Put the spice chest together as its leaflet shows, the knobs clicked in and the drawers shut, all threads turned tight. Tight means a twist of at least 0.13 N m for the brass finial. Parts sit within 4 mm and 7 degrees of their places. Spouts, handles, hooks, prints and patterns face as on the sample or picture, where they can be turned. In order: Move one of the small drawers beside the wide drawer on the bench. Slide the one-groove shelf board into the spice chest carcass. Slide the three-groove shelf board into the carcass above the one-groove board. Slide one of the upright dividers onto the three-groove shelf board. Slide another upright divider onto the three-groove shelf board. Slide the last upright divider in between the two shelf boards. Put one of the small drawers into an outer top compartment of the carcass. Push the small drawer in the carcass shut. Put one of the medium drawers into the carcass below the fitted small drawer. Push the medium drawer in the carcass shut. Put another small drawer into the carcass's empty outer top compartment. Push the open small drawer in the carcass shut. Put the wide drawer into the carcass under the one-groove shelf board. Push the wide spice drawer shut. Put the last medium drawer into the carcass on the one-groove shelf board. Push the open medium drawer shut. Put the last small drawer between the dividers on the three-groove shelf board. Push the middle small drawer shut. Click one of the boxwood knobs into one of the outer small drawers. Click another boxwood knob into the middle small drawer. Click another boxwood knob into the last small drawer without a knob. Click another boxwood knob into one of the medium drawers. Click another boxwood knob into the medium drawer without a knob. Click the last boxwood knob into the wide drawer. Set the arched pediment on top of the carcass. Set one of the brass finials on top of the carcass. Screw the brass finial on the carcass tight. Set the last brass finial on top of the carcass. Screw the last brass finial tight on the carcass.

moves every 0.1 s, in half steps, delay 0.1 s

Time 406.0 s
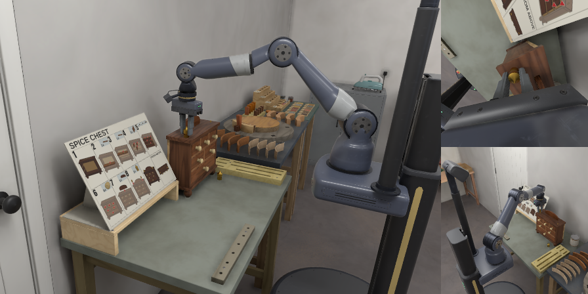C521 R475608568500600500421499561023e556527559

R502496502500614502500
R502496500500612502500
R502498502500496500500
hold
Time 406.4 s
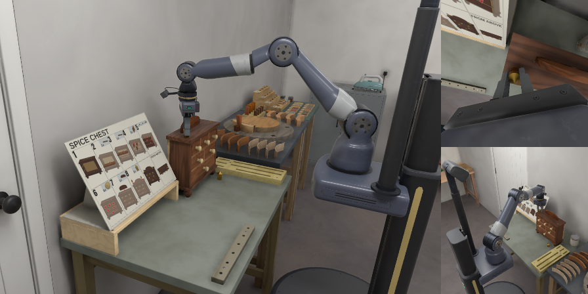C521 R474608568499600500480499598023e556527559

hold
hold
hold
R504498502500516498500
R504496502500534498500
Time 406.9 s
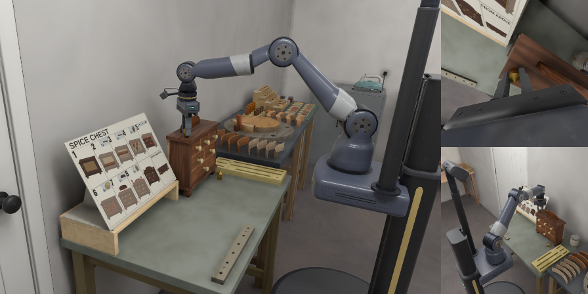C521 R474608568499600500460499591022e556527559

R504496502500540498500
R504496502500536498500
R504496502500528498500
R504496502500518500500
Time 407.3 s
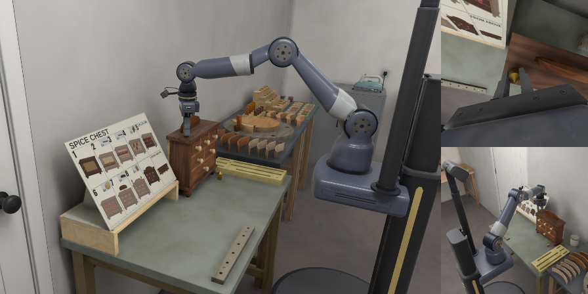C521 R474608568499600500484500599022e556527559

R502496502500512500500
hold
hold
R502496502500506502516
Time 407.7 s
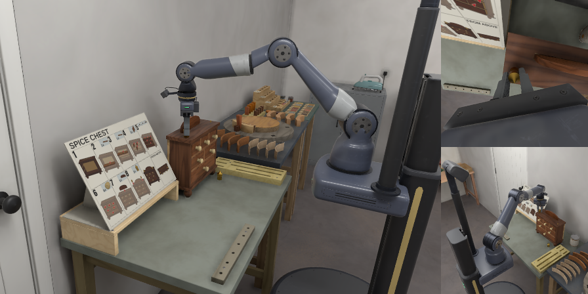C521 R475608568500600500491500600022e556527559

hold
hold
hold
hold
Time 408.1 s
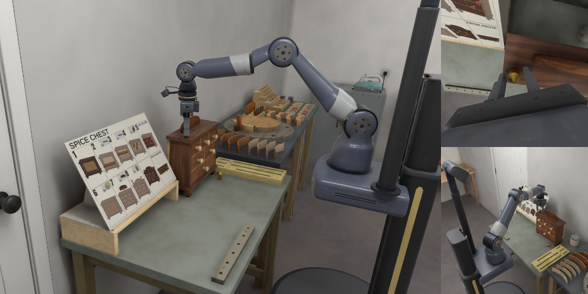C521 R474608569500600500493500600038e556527559

hold
R504494500
R504474500
R508454502498498500500
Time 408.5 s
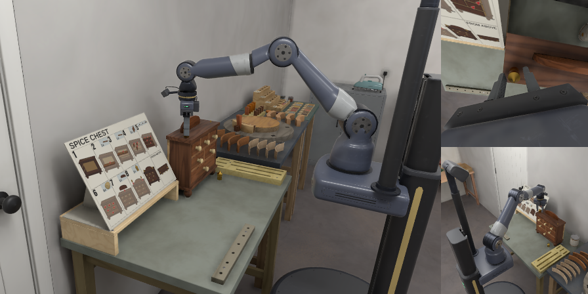C521 R475607569500600500493500600038e556527559

R530458509490494504500
R559478518480492509500
R587508527473490515500
R599536532471490521500
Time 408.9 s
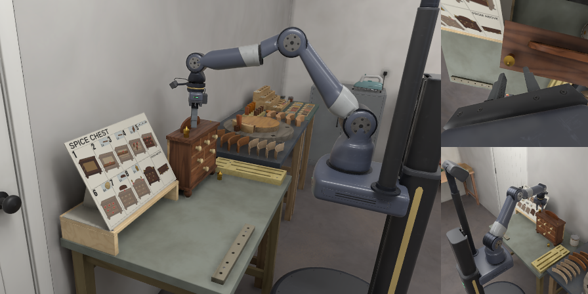C521 R481601570497600493490507599038e564519561

R601552538473494527500
R593560539477496527503
R586572543481494527500
R570580548487494524500
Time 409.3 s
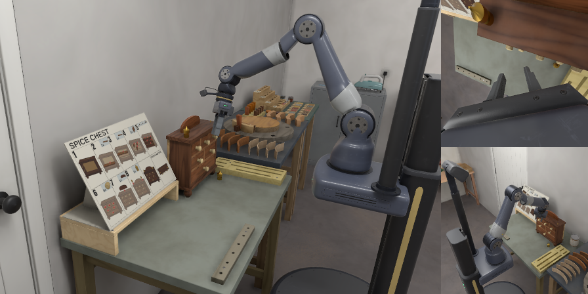C521 R504613580477593471480525595041e579508570

R550588558497494526500
R530594569505496528500
R509594580515498527500
R495590586525498523500
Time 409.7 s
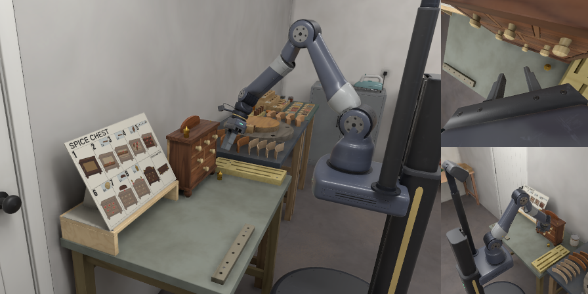C521 R513633593460586469472521594041e579512582

R489584580527498517500
R486574565524498513500
R491554534516498507500
R496534510
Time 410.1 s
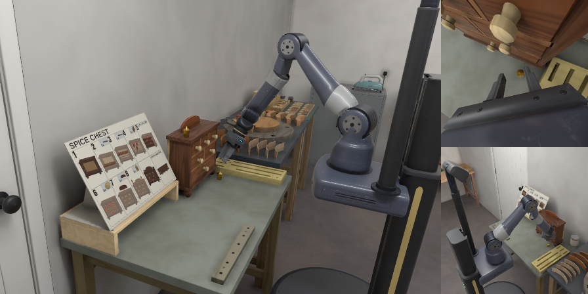C521 R511651609451585483470501595041e572525594

R498518500
R500508500
hold
R502502498
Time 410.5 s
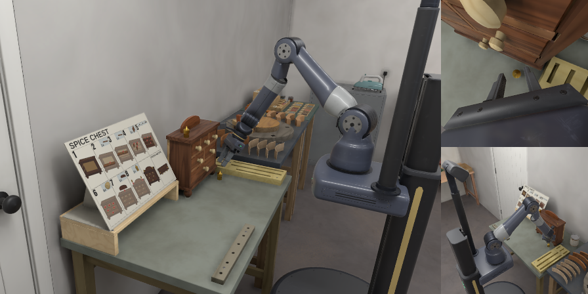C521 R510655610450585484469500595041e570529596

R500500498
hold
hold
hold
R500520500
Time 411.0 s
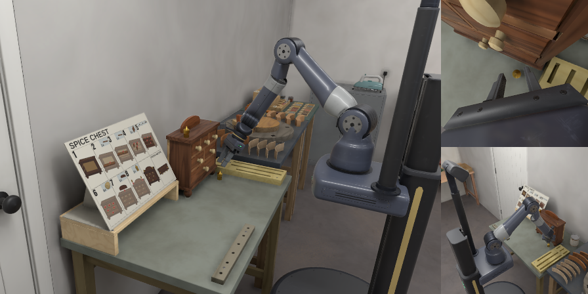C521 R510655610450585484469500595041e569529596

R500542498
R500550498500502502500
R500548498500502502497
R502540500
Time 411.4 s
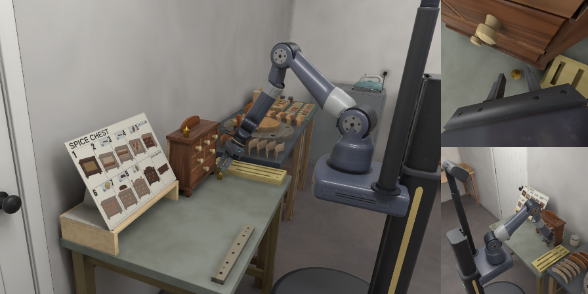C521 R510661609450585484470500595041e566535598

R502528500
R502514500
hold
hold
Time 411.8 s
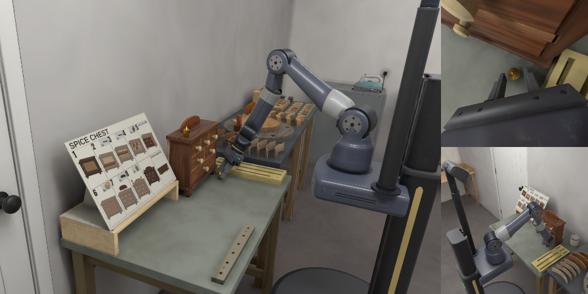C521 R510669609450585484470500595038e564540600

R502498500502500500474
hold
R500498500500500500500
hold
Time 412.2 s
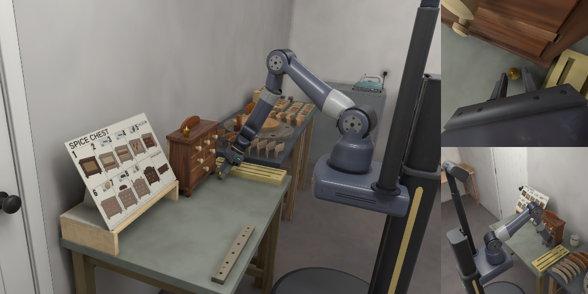C521 R510669609450585485470499595032e564540600

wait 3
R502498498
hold
hold
R502498500
R502494500
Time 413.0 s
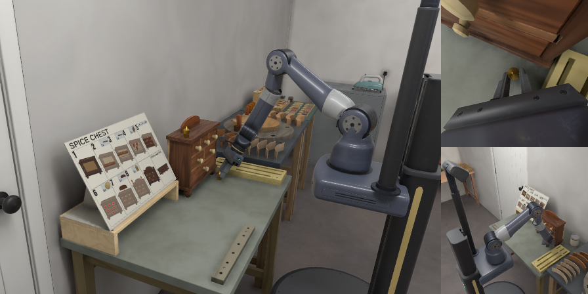C521 R510669609450585485470499595022e564540600

R502472500498498502500
R504444498498494502500
R506412496494486506500
R510388496490476512500
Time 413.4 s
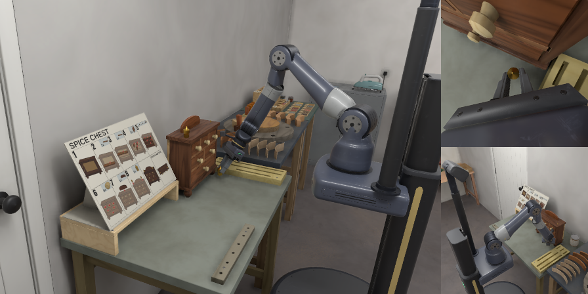C521 R510661609449584482467500594022e566536599

R514378496488470512500
R514368496492466510500
R514372496496462504500
R514368500500460500500
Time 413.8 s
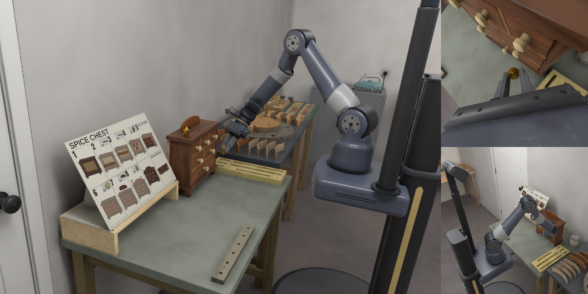C521 R512634608449579465446502584022e578521596

R508374510504462492500
R495380522510462488500
R463400537510466490500
R434420550508472496500
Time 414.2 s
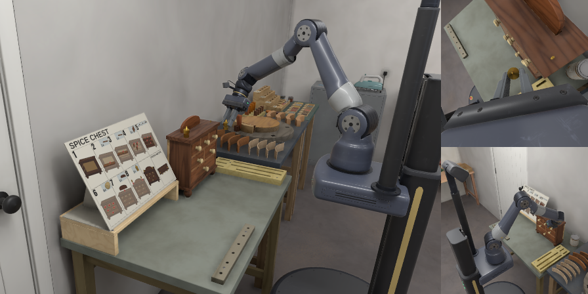C521 R512608611465583457425503566022e585512590

R424448553506480502500
R434472544506484506500
R459500525
R486520508
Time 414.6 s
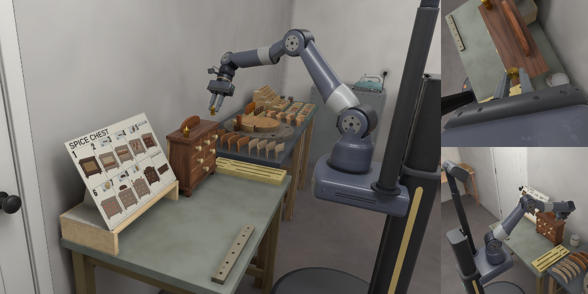C521 R497598622472585456416500554022e577521595

R500518500
R502508498
R502504498
R500502500
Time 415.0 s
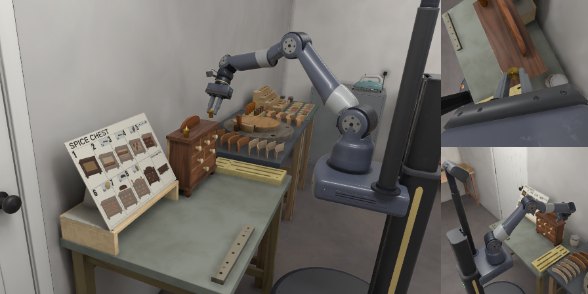C521 R497602622471585456416499554022e575524596

hold
R502500498
hold
hold
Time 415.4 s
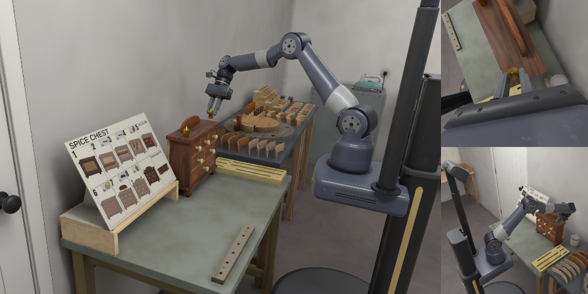C521 R496602622471585456416499554022e574524596

R504504500
R504510502500498500500
R502512502
R502512500
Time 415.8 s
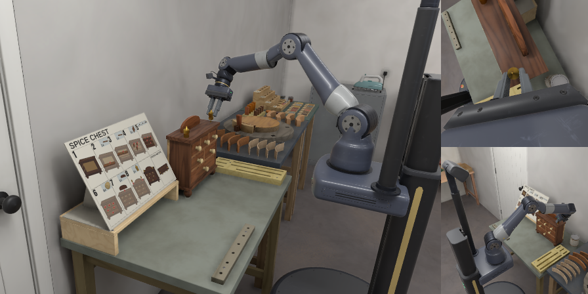C521 R497604622472585456416500553022e574525596

R502512498
R502510498
hold
hold
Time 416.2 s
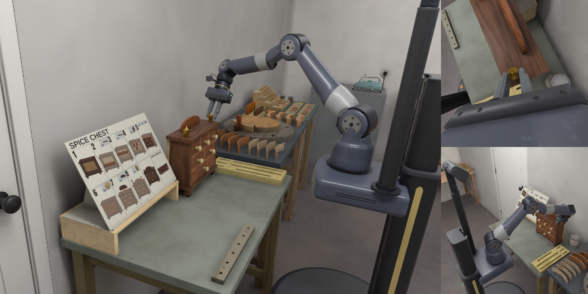C521 R497606622471585456415499553022e574526597

hold
R502500498500500500512
hold
R502498500
hold
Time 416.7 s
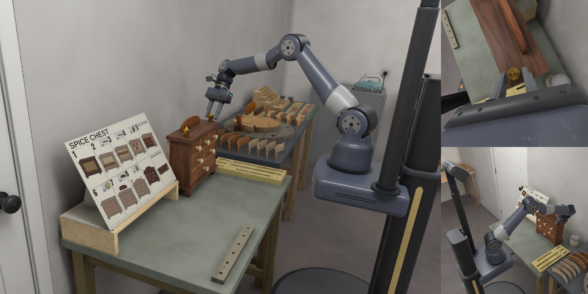C521 R497607622471585456415499553034e574526597

hold
R502498498508500494500
R502500498518500489500
R502500498522500487500
R502500498522500487500
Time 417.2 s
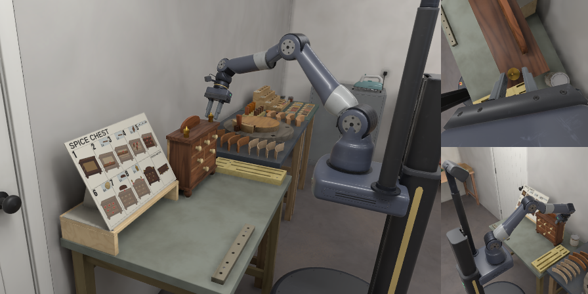C521 R497607622475589461415499553034e573525595

R502502498520500487500
R502500500522500487500
R502500500522500487500
R502500498520500487500
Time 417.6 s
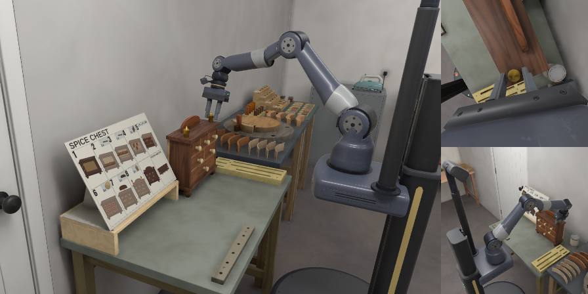C521 R497607622484596476415499553034e571523590

R502500500520500487500
R502498500522500487500
R502498500522500487500
R502498500520500487500
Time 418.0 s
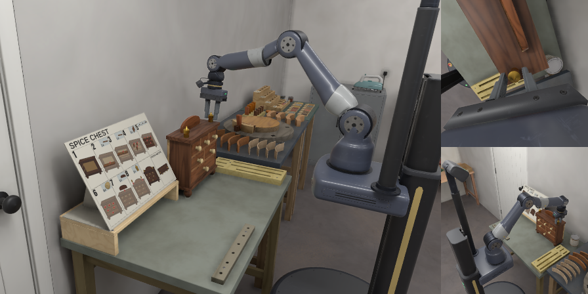C521 R496607622492599489415499553034e569522586

R502498500512500492500
hold
hold
R504500500500500500480
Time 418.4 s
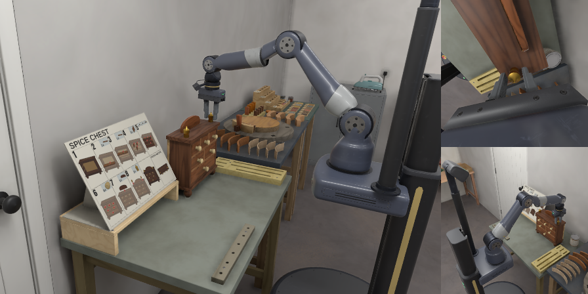C521 R496607622499600501415499553034e568522583

hold
hold
hold
hold
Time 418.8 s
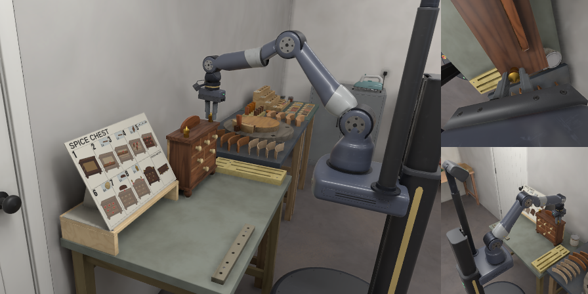C521 R496607622500600501415499553023e568522583

hold
R502498498500546500500
R502498498500590500500
R502498498500606502500
R502498500500606502500
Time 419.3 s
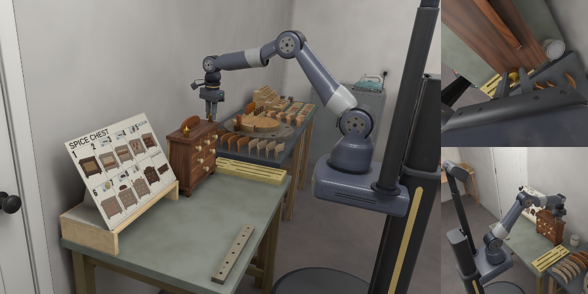C521 R496607622500600501438499578022e568522583

R502498500500608500500
R504498500500608500500
R504498500500606502500
R504498500500606500500
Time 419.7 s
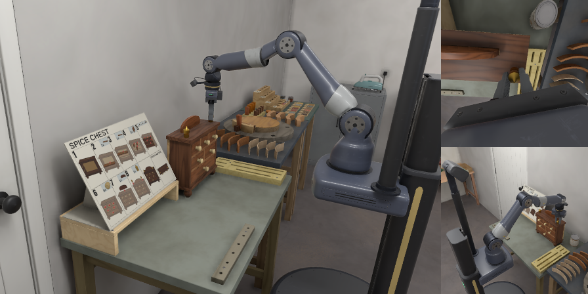C521 R496607622499600500514500599022e568522583

R504498500500608500500
R504498500500608500500
R504498500500606500500
R504498500500608500500
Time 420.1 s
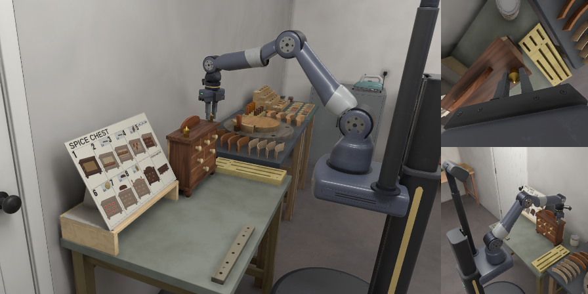C521 R496607622499600500574500567022e568522583

R504498498500608500500
R504498498500606500500
R504498498500610500500
R504498498500604500500
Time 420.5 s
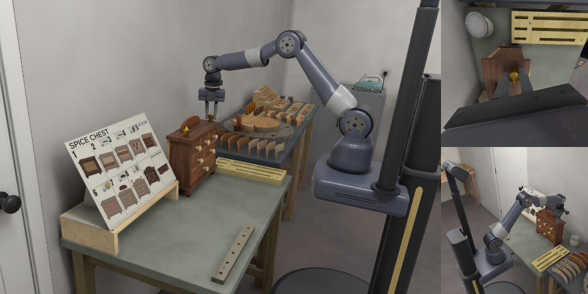C521 R496607622499600501600501493022e568522583

R504498498500578500500
R504498498500548500500
R504498498500538500500
R504498498500536500500
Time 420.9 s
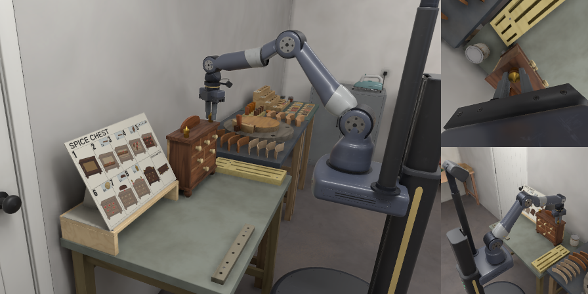C521 R496607622499600501574501433022e568522583

R504498498500536500500
R504498498500540500500
R504498498500564500500
R504498498500592500510
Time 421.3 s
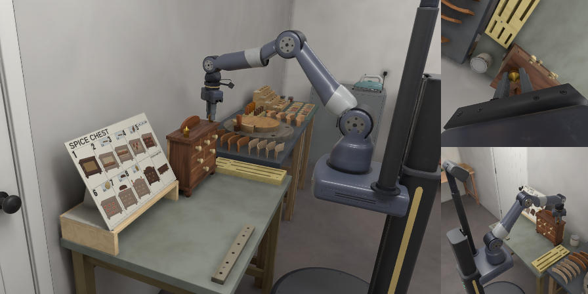C521 R496607622499600501549501413022e568522583

R504498498500604500509
R504498498500598500500
R504498498500564500500
hold
